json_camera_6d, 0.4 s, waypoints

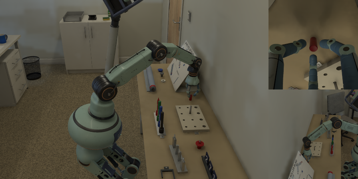R 406 33 1900, 1 87 49, 39 44 -80, 34, tips 0 -25 147, 21 12 147, -22 13 147. Base. Camera 1793, -1 -87 -49
{"arm": {"position": [0.406, 0.033, 1.900], "rotation": [0.919, -0.204, 0.336, 0.393, 0.444, -0.805], "gripper": 0.034, "thumb": [0.000, -0.025, 0.147], "index": [0.021, 0.012, 0.147], "middle": [-0.022, 0.013, 0.147]}, "base": [0.000, 0.000, 0.000]}

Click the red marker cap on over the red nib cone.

{"arm": {"position": [0.406, 0.044, 1.906], "rotation": [0.919, -0.205, 0.336, 0.393, 0.444, -0.805], "gripper": 0.020, "thumb": [0.000, -0.017, 0.147], "index": [0.014, 0.008, 0.147], "middle": [-0.016, 0.009, 0.147]}, "base": [0.000, 0.000, 0.000]}
